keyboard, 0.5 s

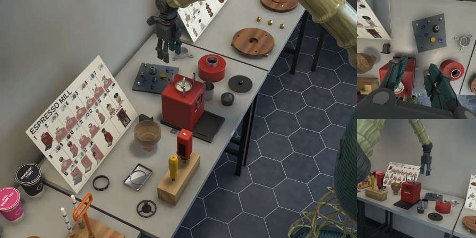R -41 1201 1383, 0 100 0, 66 0 75, 53. Base. Camera 1452, 0 75 66, 100 0 0

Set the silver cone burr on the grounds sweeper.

> a42 f73 w82 e7
